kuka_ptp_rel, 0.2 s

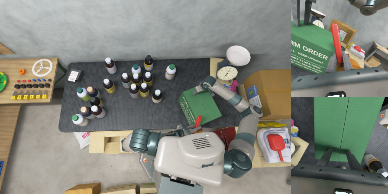R joints 60 29 -74 99 62 -91 32, 594 -120 1007, 6 4 -100, -55 83 0, 59. L joints -6 19 -67 127 -18 -39 54, 302 -156 1013, 54 -78 -33, -58 -62 52, 22. Torso joints 927. Base. Camera 34 193 2279, 31 9 -95, 23 -97 -2

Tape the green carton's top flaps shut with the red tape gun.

R: GRIP(58.3)
L: PTP_REL {A1 -1.27, A2 -2.24, A3 -2.70, A4 -2.21, A5 -7.21, A6 2.31, A7 -3.87}
L: GRIP(0.0)
